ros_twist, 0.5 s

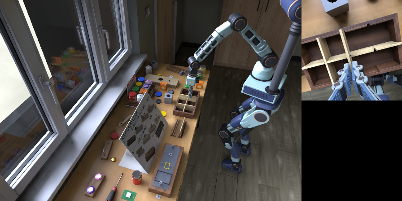R 406 332 103, -1 0 -100, 30 -95 0, 4. Base. Camera -166 1540 1214, 46 -59 -66, -80 -59 -3

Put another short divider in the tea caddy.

twist: {linear: {x: -0.005, y: 0.002, z: -0.009}, angular: {x: 0.00, y: 0.00, z: 0.00}}
gripper: {position: 0.000}
cmd_vel: {linear: {x: 0.000, y: 0.000}, angular: {z: 0.000}}
